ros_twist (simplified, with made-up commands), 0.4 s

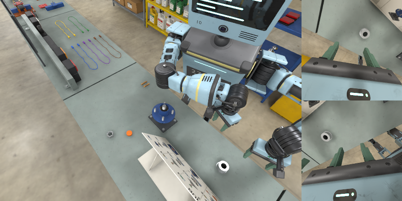R 377 158 198, 0 1 -100, -58 -82 -1, 52. L 465 344 198, 0 1 -100, -2 -100 -1, 76. Base. Camera 870 84 882, -51 -32 -80, -53 85 0

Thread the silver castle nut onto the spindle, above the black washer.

right_twist: {linear: {x: 0.013, y: -0.024, z: -0.002}, angular: {x: 0.00, y: 0.00, z: 0.16}}
right_gripper: {position: 0.058}
left_twist: {linear: {x: 0.000, y: 0.000, z: 0.000}, angular: {x: 0.00, y: 0.00, z: 0.00}}
left_gripper: {position: 0.076}
cmd_vel: {linear: {x: 0.000, y: 0.000}, angular: {z: 0.000}}
